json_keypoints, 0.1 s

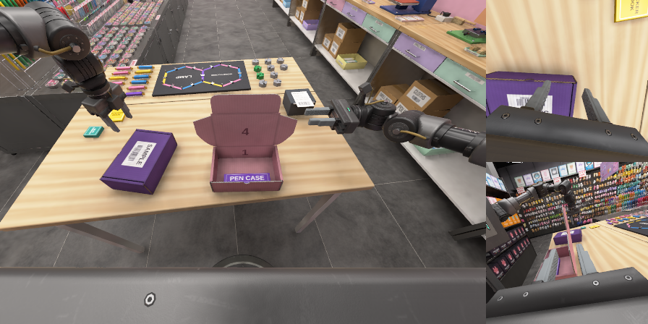R 551 -210 201, -3 100 0, 100 3 0, 36. L 604 435 135, 8 7 -99, 96 -29 6, 61. Base. Head 0 54. Camera 124 0 551, 59 0 -81, 0 -100 0
{"right": {"points": [554.8, -329.5, 200.5, 523.1, -210.5, 200.9, 578.7, -208.7, 200.7]}, "left": {"points": [593.4, 426.5, 254.6, 642.3, 423.1, 137.8, 564.8, 446.6, 132.8]}, "base": [0.0, 0.0, 0.000], "head": [0.001, 0.943]}

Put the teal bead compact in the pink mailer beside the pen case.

{"right": {"points": [554.8, -329.6, 200.3, 523.0, -210.6, 200.6, 578.6, -208.7, 200.4]}, "left": {"points": [598.4, 478.8, 246.7, 658.6, 466.9, 134.4, 585.9, 517.7, 125.4]}}
